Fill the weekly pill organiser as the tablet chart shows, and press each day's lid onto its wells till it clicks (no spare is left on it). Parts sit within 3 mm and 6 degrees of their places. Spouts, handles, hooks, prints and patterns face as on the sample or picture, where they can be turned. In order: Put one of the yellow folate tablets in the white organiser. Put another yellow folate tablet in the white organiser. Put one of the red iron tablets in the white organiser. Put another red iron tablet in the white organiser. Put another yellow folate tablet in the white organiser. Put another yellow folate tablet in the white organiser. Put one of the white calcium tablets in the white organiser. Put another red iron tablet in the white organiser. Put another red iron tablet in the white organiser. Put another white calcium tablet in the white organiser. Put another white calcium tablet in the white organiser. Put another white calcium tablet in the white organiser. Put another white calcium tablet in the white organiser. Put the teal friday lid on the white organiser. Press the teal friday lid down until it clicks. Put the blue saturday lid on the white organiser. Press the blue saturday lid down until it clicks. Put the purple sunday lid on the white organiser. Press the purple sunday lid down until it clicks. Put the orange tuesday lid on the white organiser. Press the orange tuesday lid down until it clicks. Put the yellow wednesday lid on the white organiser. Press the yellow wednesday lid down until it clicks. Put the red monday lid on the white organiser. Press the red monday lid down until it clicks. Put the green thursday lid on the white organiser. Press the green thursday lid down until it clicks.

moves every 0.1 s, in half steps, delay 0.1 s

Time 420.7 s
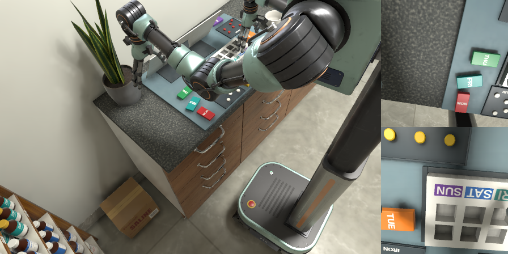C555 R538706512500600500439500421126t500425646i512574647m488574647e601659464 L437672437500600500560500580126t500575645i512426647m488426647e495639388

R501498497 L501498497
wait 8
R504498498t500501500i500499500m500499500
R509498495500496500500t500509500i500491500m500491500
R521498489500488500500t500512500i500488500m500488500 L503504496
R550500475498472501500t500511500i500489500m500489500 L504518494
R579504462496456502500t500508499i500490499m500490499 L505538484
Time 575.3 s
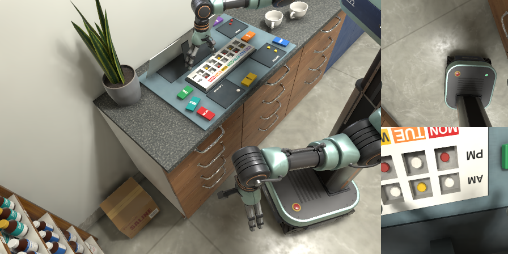C555 R484702483490599491422486439126t500425646i512574647m488574647e568646507 L513697319500600500475500597126t500575645i512426647m488426647e589655339

R592478548495546494500
R571490533494536496500
R541498519496524497500
R516500505
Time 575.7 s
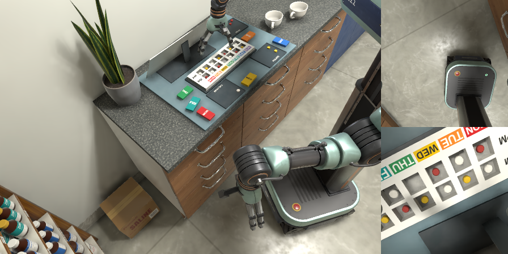C555 R501696493489599491407487465126t500425646i512574647m488574647e579627530 L514697320500600500475500597126t500575645i512426647m488426647e589655339

R504498498
hold
hold
hold
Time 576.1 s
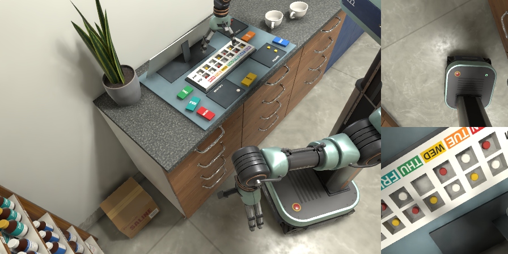C555 R503696493490599491406488470126t500425646i512574647m488574647e579623532 L513697319500600500475500597126t500575645i512426647m488426647e589655339

R503498496500494500500
R500498491502486499500
R494498480504464500500
R489498470505442502500
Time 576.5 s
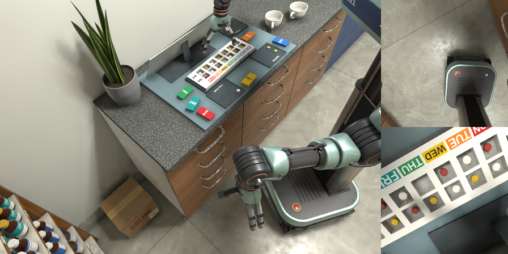C555 R503696493490599491407488465126t500425646i512574647m488574647e579625531 L514697320500600500475500597126t500575645i512426647m488426647e589655339

R484498459507420501500
R482504455509410500500
R482522451507404501500
R483542453507406501500
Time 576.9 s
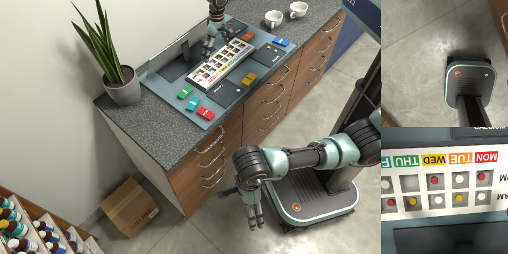C555 R499697486495600492436490423126t500425646i512574647m488574647e577639519 L514697319500600500475500597126t500575645i512426647m488426647e589655339

R484562456504414500500
R485576463503424501500
R492570475503448501500
R497554486503470501500
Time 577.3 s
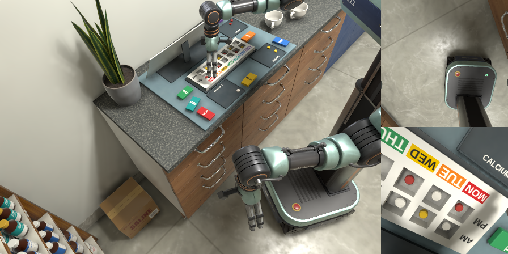C555 R496709477500600493491493401126t500425646i512574647m488574647e573652501 L514697319500600500475500597126t500575645i512426647m488426647e589655339

R500528496501488502500
R502512499
R505502502
R509502504t500501500
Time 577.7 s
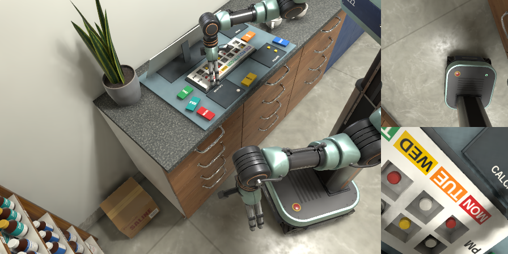C555 R495717475500600494505494400126t500424646i512574647m488574647e573654495 L514697319500600500475500597126t500575645i512426647m488426647e589655339

R507500505
R506494504
R506476504
R505454504499506498500
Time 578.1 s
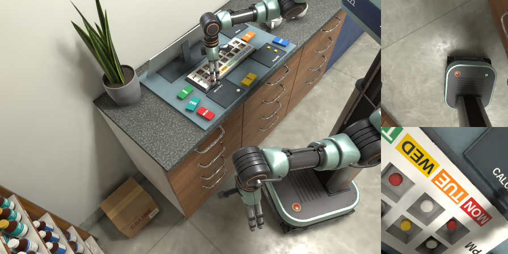C555 R496716475500600494505494400126t500425646i512574647m488574647e573654496 L514697319500600500475500597126t500575645i512426647m488426647e589655339

R500430513499520498500
R497416524499536498500
R496422536499550498500
R495444539500554496500
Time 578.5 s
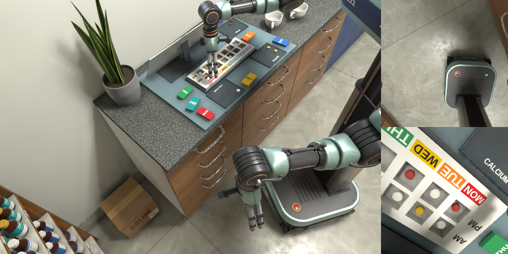C555 R495704478500600494492494401126t500425646i512574647m488574647e572650503 L514697319500600500475500597126t500575645i512426647m488426647e589655339

R496468531500542496500
R499486516499524498500
R503494505500510500500
R503496501
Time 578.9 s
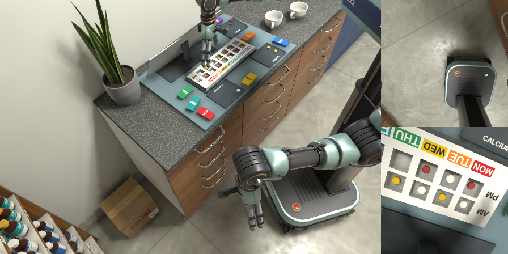C555 R494697484501600493464494407126t500425646i512574647m488574647e570644511 L514697319500600500475500597126t500575645i512426647m488426647e589655339

hold
R502498499500500500500
hold
R505498497500494500500
R510498497500484500500
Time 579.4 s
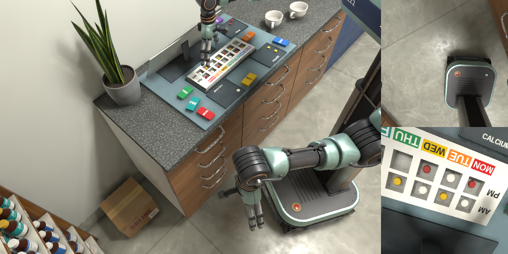C555 R494696484501600494462494408126t500425646i512574647m488574647e570644511 L514697319500600500475500597126t500575645i512426647m488426647e589655339

R517498494501464502500
R525500492501442502500
R532508488501422502500
R536522486499410503500
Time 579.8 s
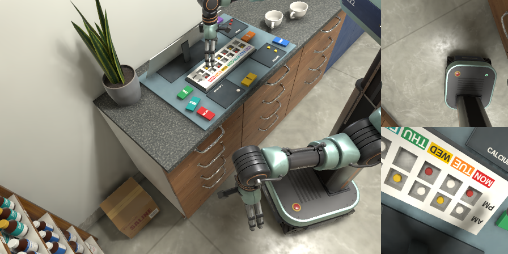C555 R497697483501600494485494401126t500425646i512574647m488574647e572644512 L514697319500600500475500597126t500575645i512426647m488426647e589655339

R537546485499406503500
R536566486499408503500
R529574487498428501500
R522574491498448501500
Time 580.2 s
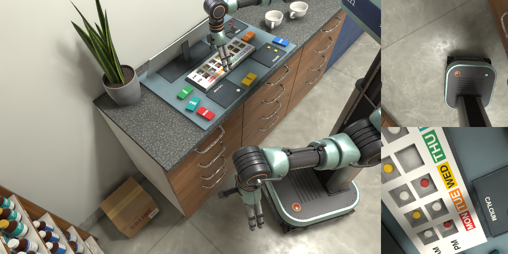C555 R504705481503600495547494412126t500425646i512574647m488574647e578648508 L514697319500600500475500597126t500575645i512426647m488426647e589655339

R512550496500472500500
R506530499501488502500
R505510502501496502500
R510504502
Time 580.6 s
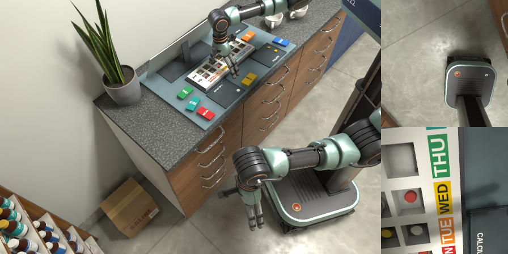C555 R506717480504600496568494427126t500425646i512574647m488574647e581652503 L514697319500600500475500597126t500575645i512426647m488426647e589655339

R508502503
R505496502
R505478502
R504454503499506498500
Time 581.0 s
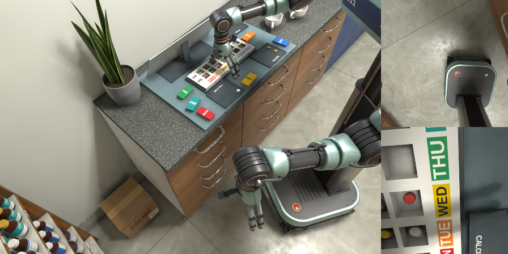C555 R507717480503600496569495427126t500424645i512574647m488574647e582652504 L514697319500600500475500597126t500575645i512426647m488426647e589655339

R496428502499518498500
R490416503501536497500
R481424503503560496500
R473440505503580496500
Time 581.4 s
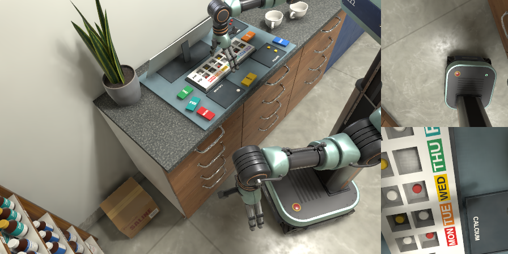C555 R506705481504600496559494419126t500425646i512574647m488574647e579648510 L514697319500600500475500597126t500575645i512426647m488426647e589655339

R471466504503586496500
R474486506503582496500
R482496505503562496500
R490496503502540499500
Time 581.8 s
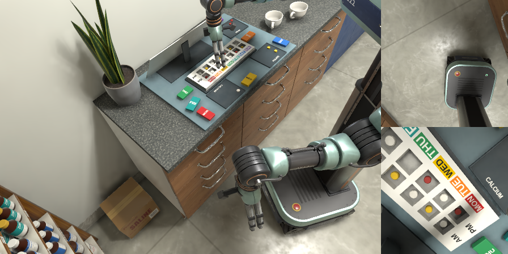C555 R500697482504600496506495400126t500425646i512574647m488574647e573645510 L514697319500600500475500597126t500575645i512426647m488426647e589655339

R497498499500518500500
R500498500500506500500
R502498499
hold
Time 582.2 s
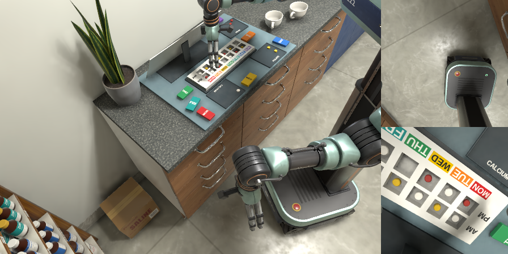C555 R499697482504600495487496401126t500425646i512574647m488574647e572646510 L514697319500600500475500597126t500575645i512426647m488426647e589655339

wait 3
R502498499
hold
hold
R500498496500506500500t500508500i500491500m500492500
R498498492502514499500t500512500i500488500m500488500
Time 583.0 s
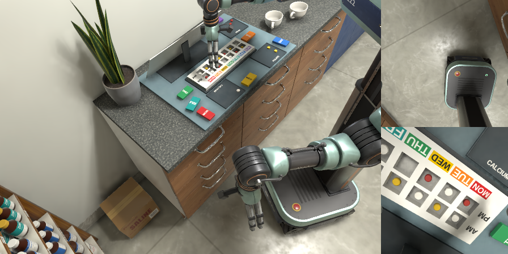C555 R498697482504600495487496401126t500426646i512573647m488574647e571646509 L514697319500600500475500597126t500575645i512426647m488426647e589655339

R493498481502536499500t500511500i500489500m500489500
R488498472504558498500t500508499i500489499m500490499
R481496463504578500500t500507500i500489500m500489500
R479496459506586499500t500506500i500490500m500489500
